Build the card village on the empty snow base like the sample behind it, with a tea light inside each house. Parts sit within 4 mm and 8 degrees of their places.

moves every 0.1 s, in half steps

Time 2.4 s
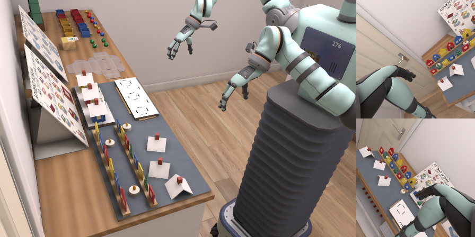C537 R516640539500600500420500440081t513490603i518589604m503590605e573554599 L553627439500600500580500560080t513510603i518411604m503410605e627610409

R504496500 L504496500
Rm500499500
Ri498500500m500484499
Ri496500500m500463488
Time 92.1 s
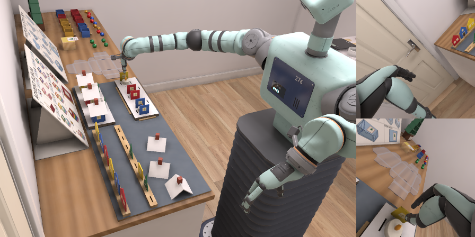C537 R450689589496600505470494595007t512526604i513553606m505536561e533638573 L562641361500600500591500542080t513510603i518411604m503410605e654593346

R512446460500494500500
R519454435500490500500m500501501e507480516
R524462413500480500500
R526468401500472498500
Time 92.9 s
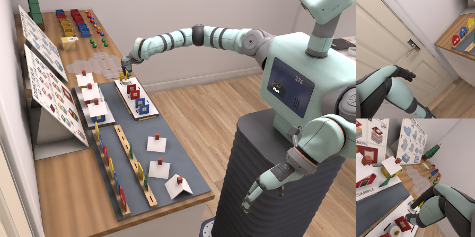C537 R459677551494600505438493578007t512526604i513553606m505537562e535634577 L562641361500600500591500542080t513510603i518411604m503410605e654594346

R527488393500466498500
R529490393500466498500
R529492393498468500500
R527494393498468500500
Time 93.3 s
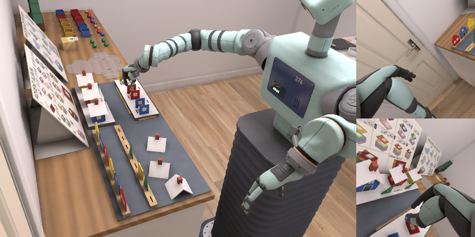C537 R464675527493600503421493561007t512526604i513553606m505537562e532637572 L562641361500600500591500542080t513510603i518411604m503410605e654594346

R527496395500466500500
R526498397500466500500
R526498397498468500500
R529498395498468498500
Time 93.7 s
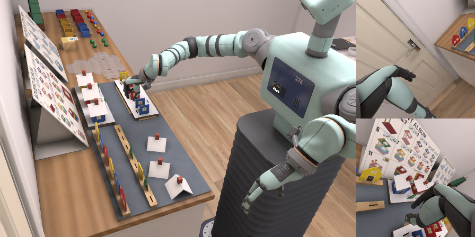C537 R469675504493600502408493539007t512526604i513553606m505537562e527642563 L562641361500600500591500542080t513510603i518411604m503410605e654594346

R529498395500466498500
R527500395500466500500
R526502397498466500500
R526504397498468500500
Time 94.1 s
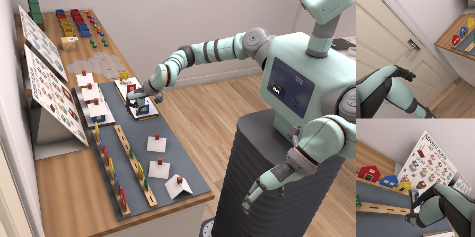C537 R475676480493600501401493514007t512526604i513553606m505537562e522647550 L562641361500600500591500542080t513510603i518411604m503410605e654594346

R526506397500468500500
R526508397500466500500
R526510399498466502500
R526512399498468502500
